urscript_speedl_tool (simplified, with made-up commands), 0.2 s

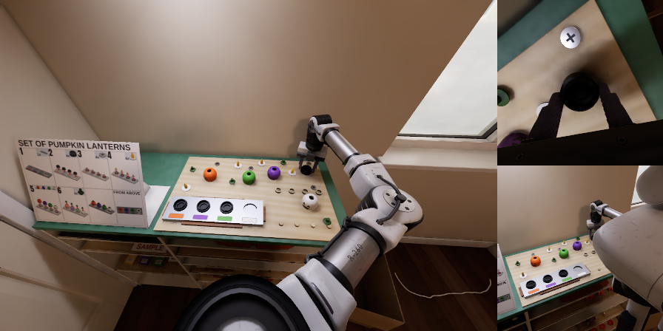R 267 532 554, 2 100 0, 91 -1 -41, 48. Base. Camera 1452, 0 68 73, 100 0 0

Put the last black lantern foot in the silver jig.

speedl(in_tool([-0.048, -0.024, -0.112, 0.00, 0.00, 0.00]), a=5)
rq_move(167)
set_base([0.000, 0.000, 0.00])
